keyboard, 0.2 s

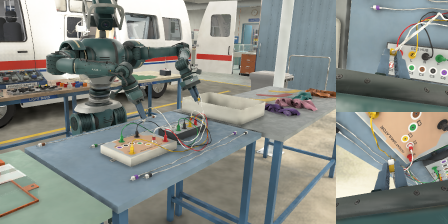R -99 331 1208, 36 93 10, -37 5 93, 12. L 172 333 1603, 44 88 -18, -71 22 -67, 12. Base. Camera 523, 1 25 97, 100 -2 0

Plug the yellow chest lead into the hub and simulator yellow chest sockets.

R> d11 f23 w30 i3 e1 l5 x12 L> a31 f23 w6 k6 q5 l1 x12
